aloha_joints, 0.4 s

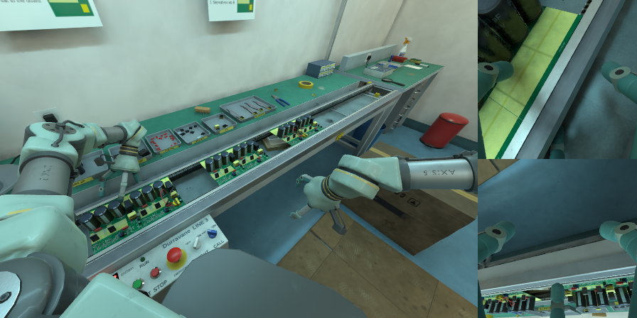R joints 104 25 -117 118 -128 62 169, 473 -22 127, 32 22 -92, -13 97 19, 100, tips 0 -58 147, 50 29 147, -50 29 147. L joints 86 61 -122 53 -123 138 49, 293 591 60, -72 -14 -68, -33 93 16, 103, tips 0 60 147, 52 -30 146, -51 -29 147. Torso joints 287. Base. Head 22 42. Camera 86 57 602, 69 27 -67, 38 -93 2
[1.501, 1.068, -2.137, 0.932, -2.148, 2.414, 0.847, 0.73, 0.000, 0.060, 0.147, 0.052, -0.030, 0.146, -0.051, -0.029, 0.147, 1.818, 0.435, -2.050, 2.060, -2.227, 1.085, 2.955, 0.71, 0.000, -0.058, 0.147, 0.050, 0.029, 0.147, -0.050, 0.029, 0.147, 0.287, 0.000, 0.000, 0.000, 0.385, 0.734]

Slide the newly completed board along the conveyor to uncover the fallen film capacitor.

[1.492, 1.077, -2.125, 0.952, -2.145, 2.402, 0.869, 0.73, 0.000, 0.060, 0.147, 0.052, -0.029, 0.146, -0.052, -0.030, 0.146, 1.818, 0.434, -2.050, 2.058, -2.226, 1.084, 2.954, 0.71, 0.000, -0.058, 0.147, 0.051, 0.028, 0.147, -0.050, 0.029, 0.147, 0.287, 0.000, 0.000, 0.000, 0.384, 0.734]
